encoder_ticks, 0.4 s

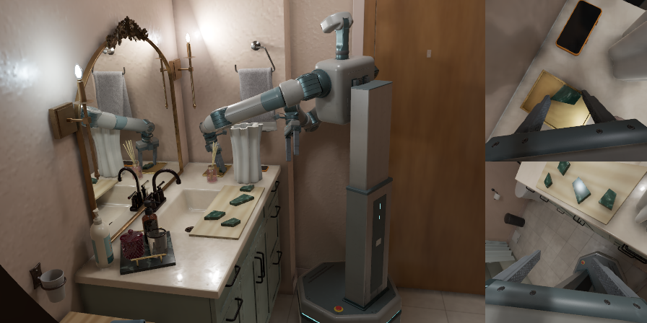R joints 44 -10 -83 120 -120 90 60, 170 253 185, -35 41 -84, 75 -42 -52, 128. L joints 66 42 -89 69 -87 68 -87, 655 320 30, -8 -23 -97, -93 36 -1, 79. Torso joints 925. Base. Camera -1256 1882 958, 70 -63 -34, -69 -72 -6
2547,1936,1098,3411,685,3072,2735,128,2802,2526,1038,2839,1057,2827,1056,79,925,0,0,2048

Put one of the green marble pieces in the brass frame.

2547,1936,1098,3411,685,3072,2735,128,2800,2523,1038,2832,1058,2826,1052,94,925,0,0,2048
